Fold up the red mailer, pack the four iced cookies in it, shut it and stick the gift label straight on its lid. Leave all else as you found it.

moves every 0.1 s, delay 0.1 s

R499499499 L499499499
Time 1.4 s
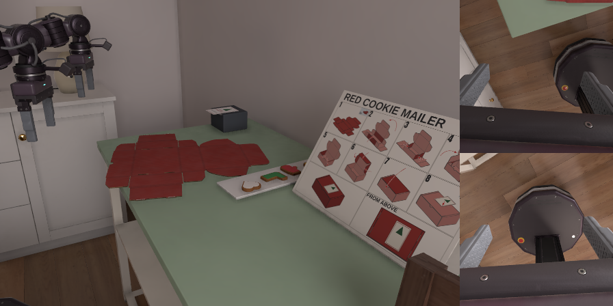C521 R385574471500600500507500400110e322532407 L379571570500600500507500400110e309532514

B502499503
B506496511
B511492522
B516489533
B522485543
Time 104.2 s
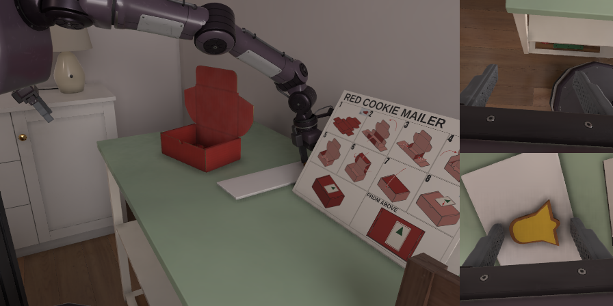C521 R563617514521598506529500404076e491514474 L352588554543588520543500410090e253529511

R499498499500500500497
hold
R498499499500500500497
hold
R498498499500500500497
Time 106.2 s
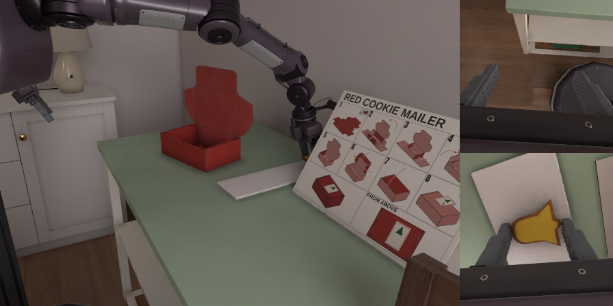C521 R560610513521598507530500405059e493508468 L352588554543588520543500410090e253529511

R459479484500493500500
R452480483500492501500
R448481483500491501500
R447482484500491500500
R448484492500490500500
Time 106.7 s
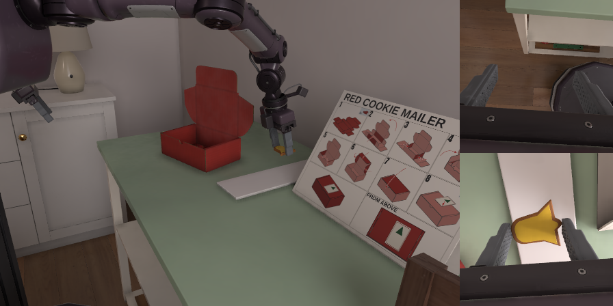C521 R535599505520597510544500410059e495499439 L352588554543588520543500410090e253529511

R450488502500489501500e496500483
R451493514499488501500e500503498
R452496526499487501500
R455498534500488501500
R459500538500490500500
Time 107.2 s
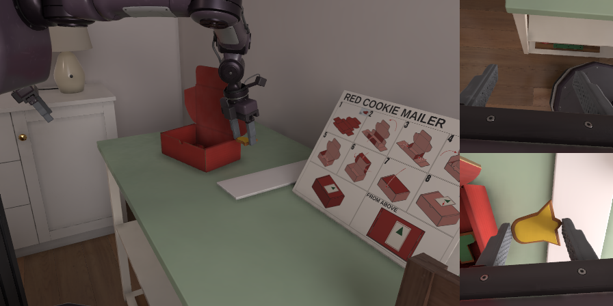C521 R509594512517598514563500422059e493498433 L352588554543588520543500410090e253529512

R464501542500493500500
R467503546
R473509544500499500500
R479516538
R487528525e495507537
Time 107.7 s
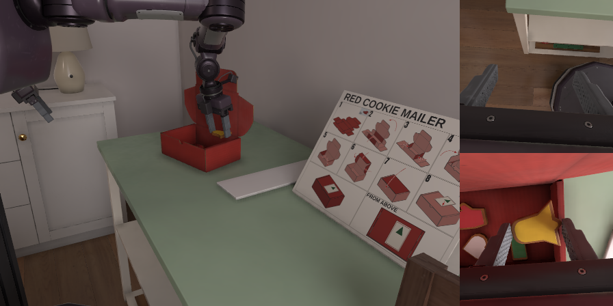C521 R492598536516598515570499428059e496501457 L352588554543588520543500410090e253529511

R493541511
R498541502
R500533498501500500512
R500519498
hold
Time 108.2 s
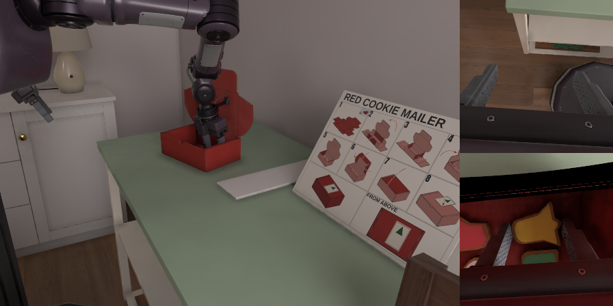C521 R489617541516598515569500428059e493507470 L352588554543588520543500410090e253529511

R499500499
hold
hold
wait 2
R500477499
R500456498500499500500
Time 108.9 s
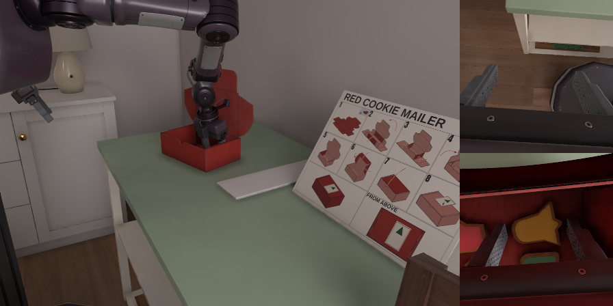C521 R489618541516598515570500428071e493508470 L352588554543588520543500410090e253529511

R500453492500498500500
R501460485501496499497
R503470473502492498500
R505479463503489498500
R506484456504487497500
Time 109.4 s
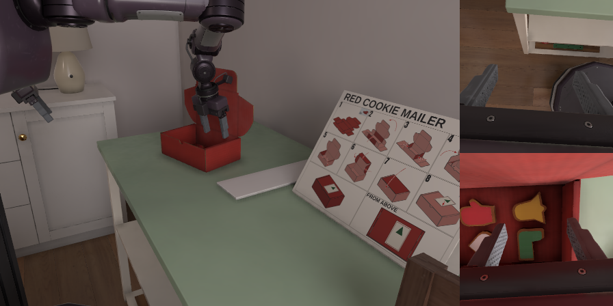C521 R490597535516597518575500433071e496501455 L352588554543588520543500410090e253529511

R506486453504486497500
R505488452504486497497e484493434
R504489455504487497500
R502493473503492498497
hold
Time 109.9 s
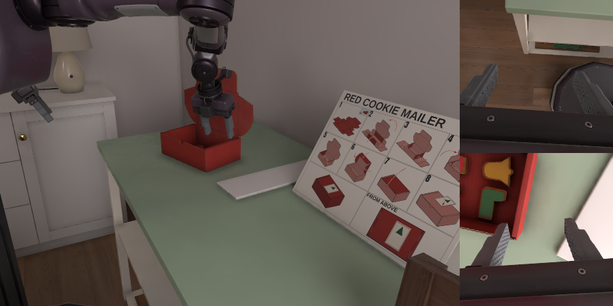C521 R493590512515595529588500453065e488497420 L352588553543588520543500410090e253529511

R499500501500500500497
hold
R499499499500500500497
hold
R499499498500500500497
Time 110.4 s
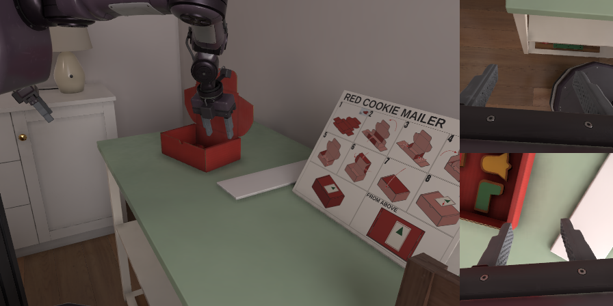C521 R493589508515594531590500457056e487496417 L352588554543588520543500410090e253529512

hold
R500499500500500500497
B501501496
R499499499 B503505487
B505509476
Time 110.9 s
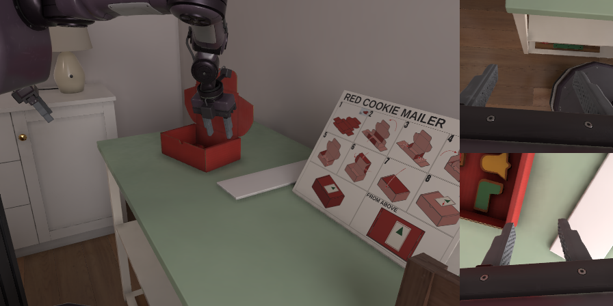C521 R493589508515594531590500457050e487496417 L352588554543588520543500410090e253529512

B507512466
B509515456
B511518448
B513520440
B514522434
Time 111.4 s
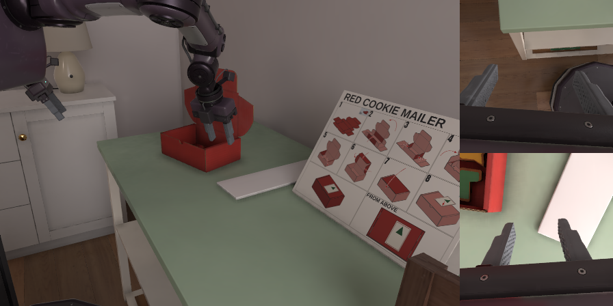C521 R495589494520594528583500444050e475496405 L362588560546588514529500404090e258529533

B515524429
B516525425
B517526423
B517526424
B517525425
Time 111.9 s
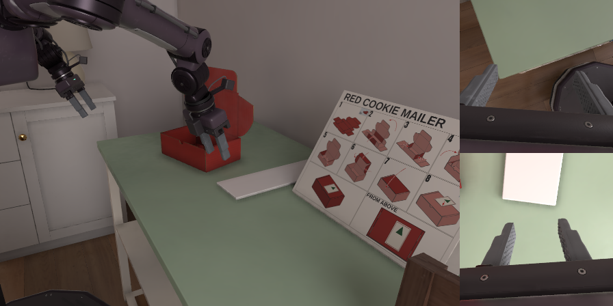C521 R493589470526594523566500425050e449496387 L380588567548588502505500400090e275529570

B516524427
B514523431
B513521437
B512519444
B510516452
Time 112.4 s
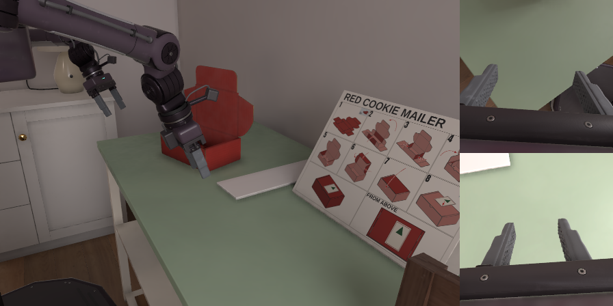C521 R482589443532594514541500409050e419496377 L404588569546588488475500403090e302529601

B508513462
B506510472
B504507482
B501503492
hold
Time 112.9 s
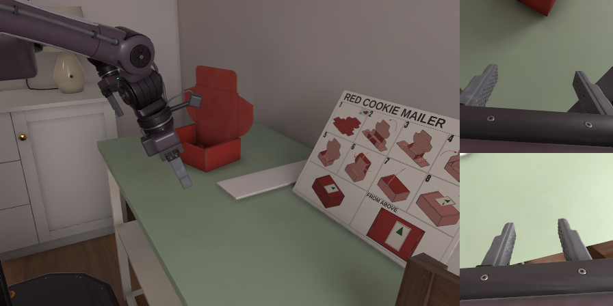C521 R475589433533594509528500404050e403496376 L415588568544588482462500408090e317529613

hold
hold
hold
hold
hold
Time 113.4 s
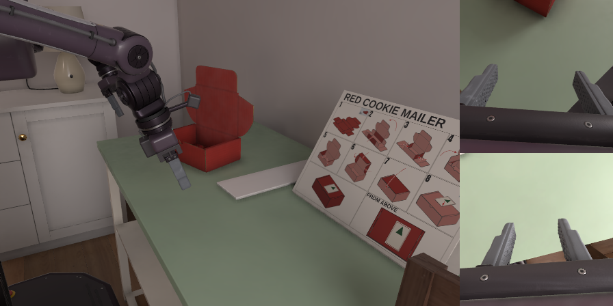C521 R475589432533594509528500404050e403496376 L415588568544588482462500408090e318529613

hold
R509494520503488499500 L517488510498502496460
R519490540505476498500 L536476520497505493500
R523489547506473497500 L543472524496506492500
R523488547507472497500 L543473523496505491500
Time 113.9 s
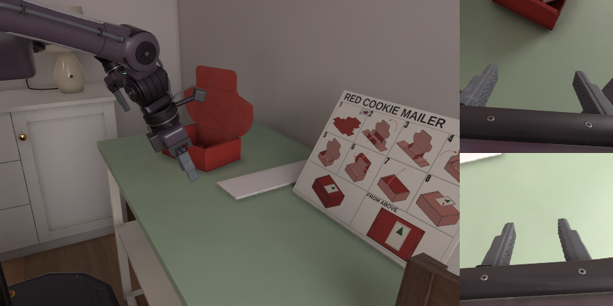C521 R479587441532593519545503411050e408497377 L423583572548585478458500409090e321529614

R521487546507472497500 L541472522496505491500
R519487545506473498500 L540472521496505491500
R520487545506473498500 L544479516497504493500
R520487545507472497500 L544489509
R520488545507472497500 L528495503500500499500
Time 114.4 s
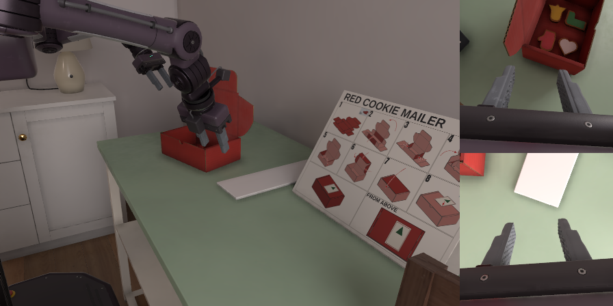C521 R492581466519588544584509447050e427499386 L447569583557575466449500414050e336530613

R519488543506473497500 L508498500500500499500
R518486544506473497500e540498542
R517486544506473497500 L496499501
R519486543507473497500
R518490542506473498500
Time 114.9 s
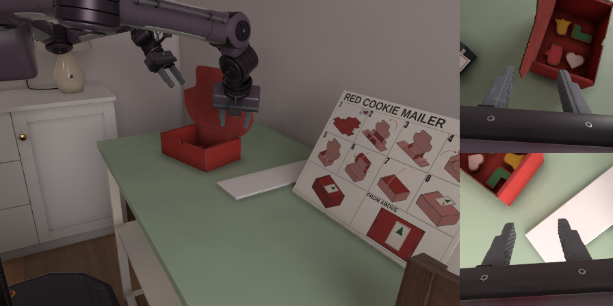C521 R504574491495581559600507499050e447499406 L455568584558574466449500414050e342530612

R518490541506474498500e528489580
R517489540506476498500e520485587
R513488543505482497500
R507491546503488497500
R501496532501494499500
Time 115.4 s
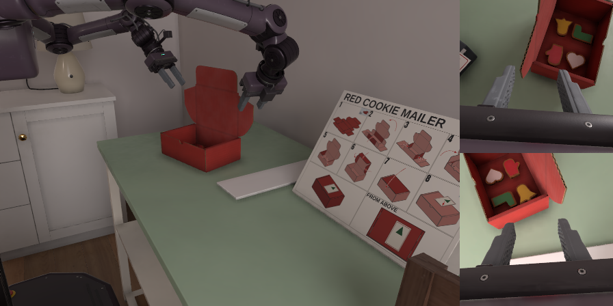C521 R515569514470575559590501544050e460494447 L455568584557574466449500414050e342530612

R499498512
hold
hold
hold
R497500500
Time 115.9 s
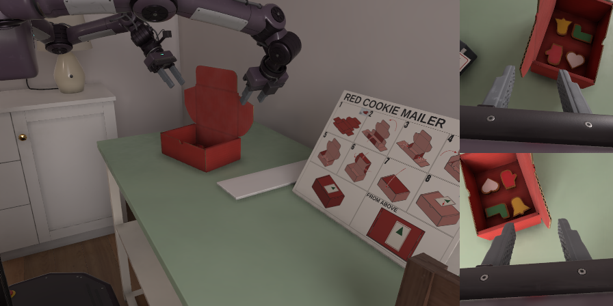C521 R516568523467574558587500549050e460495459 L455568584558574466449500414050e342530612

hold
Re501499497
R498499498e501495490
Re501495492
Re500497496
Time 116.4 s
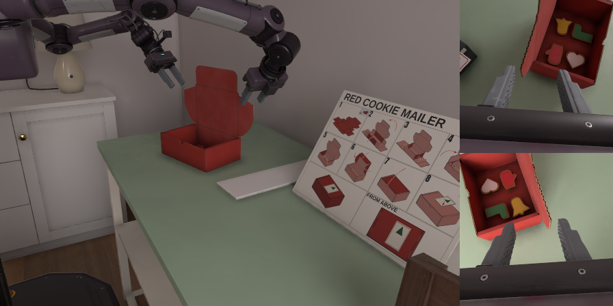C521 R516568523467575558587500549050e460494455 L455568584558574466449500414050e342530612

hold
Re500499498
hold
hold
hold
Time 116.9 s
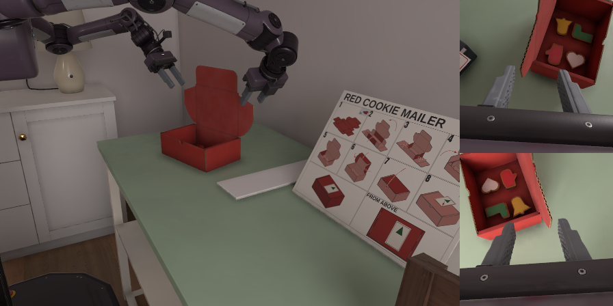C521 R516568523467575558587501549050e460491452 L455568584558574466449500414050e342530612

hold
R499506506500494500507 L505505501500506500508
R498511513500489500500 L511511501500512500500
R494516517500491500500 L514516498500510500500
R490517515500495499500 L514517493500505500500
